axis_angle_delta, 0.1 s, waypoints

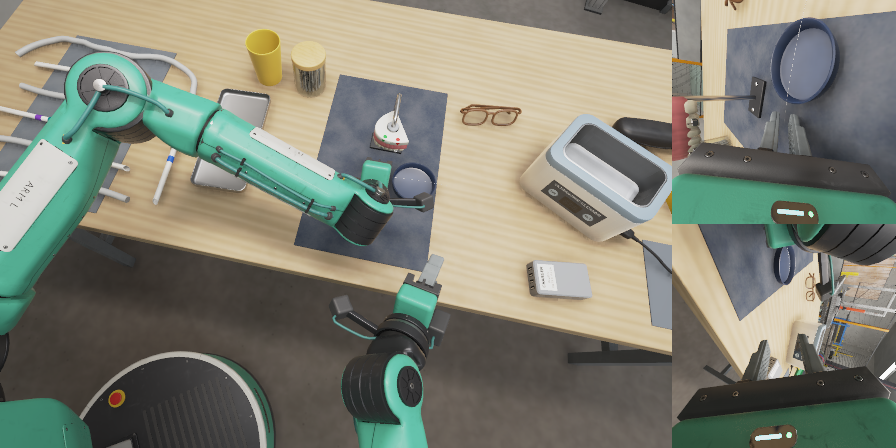R 727 88 919, 74 48 -47, 24 47 85, 40. L 765 318 823, 51 54 -67, -37 -57 -73, 13. Camera 527 34 1461, 17 33 -93, 91 -41 2

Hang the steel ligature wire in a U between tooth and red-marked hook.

right position: 0.0 0.0 0.0
left position: 0.2 0.2 -0.3; rotation: 0.41 0.88 -0.24 0.6
